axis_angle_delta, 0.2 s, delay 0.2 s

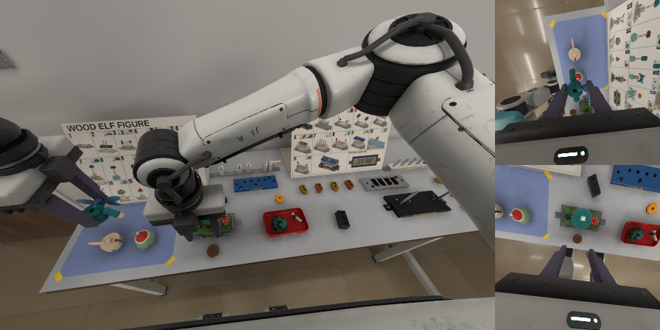R 303 86 906, 0 0 -100, 4 -100 0, 56. L 354 323 966, 0 0 -100, 100 4 0, 48. Base. Head -5 48. Camera 148 -7 1316, 67 -6 -74, -9 -100 0

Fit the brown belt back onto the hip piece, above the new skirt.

right position: 0.0 0.0 -8.6; rotation: 0.15 -0.79 -0.60 0.3
left rotation: -0.23 0.96 -0.14 0.1; gripper: 0.8
